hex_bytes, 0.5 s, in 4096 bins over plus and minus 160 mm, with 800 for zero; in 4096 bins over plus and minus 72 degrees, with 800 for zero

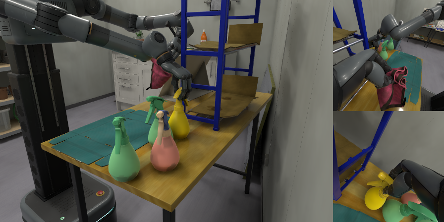R 58 245 865, 4 100 2, 83 -2 -56, 10, tips 15 28 125, 24 55 126, 6 55 126, -13 51 121. L -20 145 1134, -64 76 -12, -19 0 98, 3, tips 16 -27 124, 23 -46 124, 6 -47 124, -12 -46 120. Base. Camera 413, 0 34 94, 100 1 0

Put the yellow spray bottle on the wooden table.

800800800800800800D327BD6108AB81A9238748008BD8507FF85A81C800800800800800800FFF800800800800800800800800800800800800800800800
